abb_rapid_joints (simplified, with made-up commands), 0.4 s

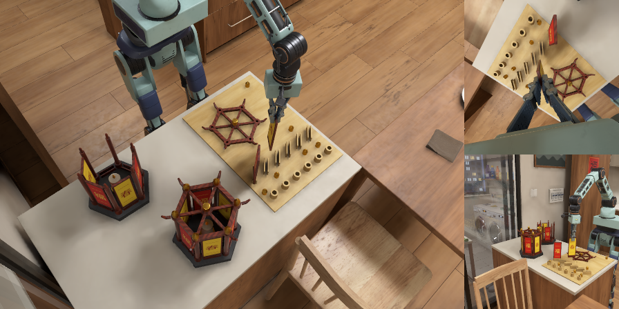R joints -1 42 3 84 -2 54 39, 603 23 218, 1 0 -100, -58 -81 -1, 6. Torso joints 437. Base. Camera 1043 -599 1190, -37 37 -85, 66 75 4
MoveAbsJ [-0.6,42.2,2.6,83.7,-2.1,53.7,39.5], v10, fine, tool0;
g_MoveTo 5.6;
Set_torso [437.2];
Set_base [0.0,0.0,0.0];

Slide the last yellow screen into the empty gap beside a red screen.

MoveAbsJ [9.9,34.4,5.1,97.7,-4.2,48.1,19.6], v300, fine, tool0;
g_MoveTo 0.0;
Set_base [0.0,-0.2,0.0];
